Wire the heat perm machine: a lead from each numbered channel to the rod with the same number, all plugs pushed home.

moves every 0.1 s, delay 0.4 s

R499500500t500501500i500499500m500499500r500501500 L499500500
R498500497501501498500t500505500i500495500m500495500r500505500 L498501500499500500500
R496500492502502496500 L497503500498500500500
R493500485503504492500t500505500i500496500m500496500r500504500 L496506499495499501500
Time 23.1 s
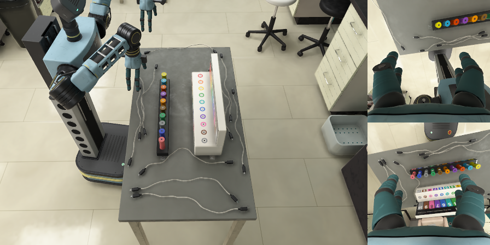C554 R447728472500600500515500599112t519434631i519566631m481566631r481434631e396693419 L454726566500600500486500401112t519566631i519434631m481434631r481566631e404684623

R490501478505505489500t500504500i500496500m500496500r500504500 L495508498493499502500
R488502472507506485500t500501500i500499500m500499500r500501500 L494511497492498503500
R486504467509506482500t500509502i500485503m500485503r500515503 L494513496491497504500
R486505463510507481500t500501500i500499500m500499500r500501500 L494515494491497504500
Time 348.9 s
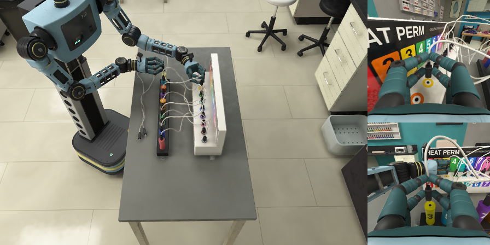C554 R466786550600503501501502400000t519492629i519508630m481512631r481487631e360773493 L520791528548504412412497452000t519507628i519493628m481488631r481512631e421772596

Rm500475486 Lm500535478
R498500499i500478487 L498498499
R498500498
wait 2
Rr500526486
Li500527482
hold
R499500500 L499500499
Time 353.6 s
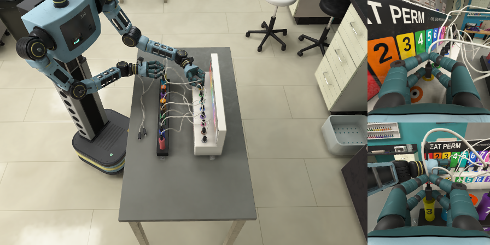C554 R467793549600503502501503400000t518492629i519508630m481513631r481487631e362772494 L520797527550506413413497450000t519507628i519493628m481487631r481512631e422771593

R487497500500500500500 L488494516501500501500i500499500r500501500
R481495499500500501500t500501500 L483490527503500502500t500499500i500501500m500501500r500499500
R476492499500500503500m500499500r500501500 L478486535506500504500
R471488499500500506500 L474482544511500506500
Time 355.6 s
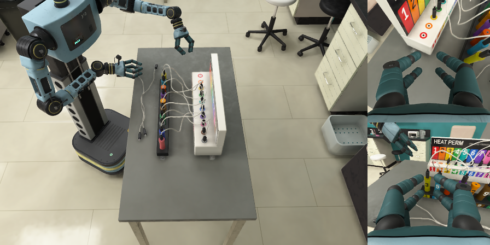C554 R436785540596517522523495403018t518483631i519517631m481517631r481483631e337773470 L500785578531573439410503457028t519522631i519478631m481478631r481522631e414753645

R504517450486480504500 L473511507513508503500
R505514448485481505500 L472512507513508504500
R506512448485481506500 L471512508513508504500
R506510448485482507500 L471513508513508504500
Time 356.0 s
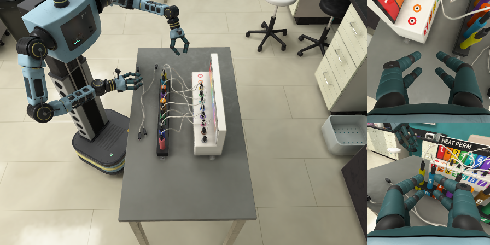C554 R436792526588517544546482413018t518483631i519517631m481517631r481483631e334764453 L492789581523582448406506467028t519522631i519478631m481478631r481522631e413749648

R507509448484482508500 L470512508512509504500
R508508449483484509500 L470512508512509503500
R508508450482485509500 L471512508512509503500
R507508453482486510500 L472512508512508503500e500488507
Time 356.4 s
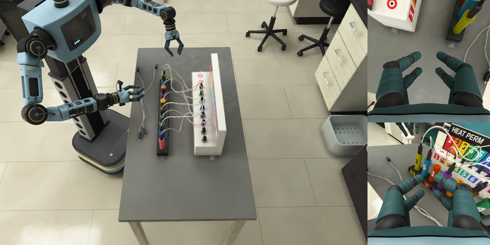C554 R438797510576531558565472429018t518483631i519517631m481517631r481483631e335753441 L483793584516590459403506476028t519522631i519478631m481478631r481522631e412746651

R506508456481488511500 L473511508511508503500
R506508459481489512500 L474510508510507503500
R505507462480491513500 L476510507510507503500
R504506466480491513500 L477509506510507503500
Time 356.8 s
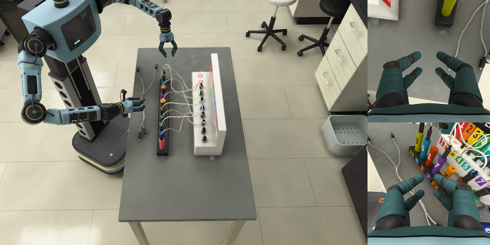C554 R440800493560549563580468449018t518483631i519517631m481517631r481483631e340744435 L473798587509595471401506487028t519522631i519478631m481478631r481522631e411743653

R504505469479492513500 L478509506509507503500
R503504472479493513500 L480507506509506502500
R502503476478494512500 L481507506508506502500
R502502479478495512500 L483506505508506502500
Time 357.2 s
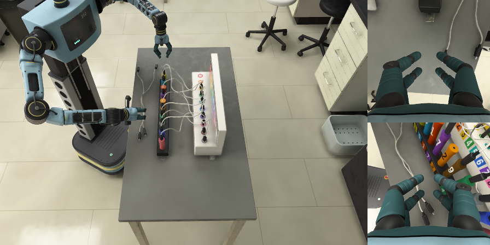C554 R442804480545569557589470466018t518483631i519517631m481517631r481483631e347737432 L465801590504598482400504496028t519522631i519478631m481478631r481522631e410740655

R502501482478495512500 L484506504507506501500
R502501485478495512500 L487505504507506501500
R502501489478496512500 L489504503506505501500
R502501493478496512500 L492503502506505500500
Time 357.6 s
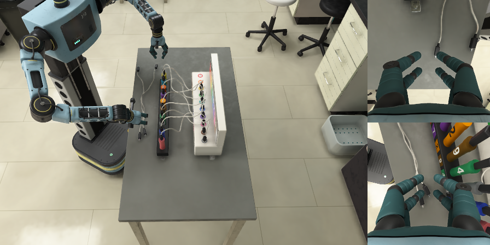C554 R443806470529586542595477480018t518483631i519517631m481517631r481483631e355732432 L459804592501600492400501503028t519522631i519478631m481478631r481522631e411738656

R502501496479496511500 L493504501505505500500
R501504499481496511500 L495507499504505499500
R500509503483496509500 L497511497503504499500
R500515505488498507500 L497516495
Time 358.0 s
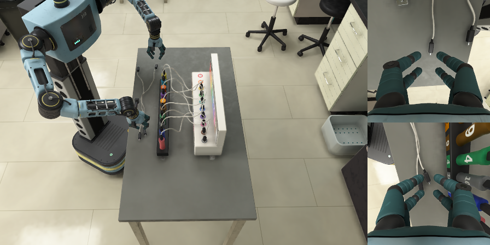C554 R443807465515597520599487490018t518483631i519517631m481517631r481483631e364728434 L455806593500600499400500510028t519522631i519478631m481478631r481522631e413736656

R499518507493499504500 L498518494501502500500
R499514505 L498514495
R498508503
L498502498
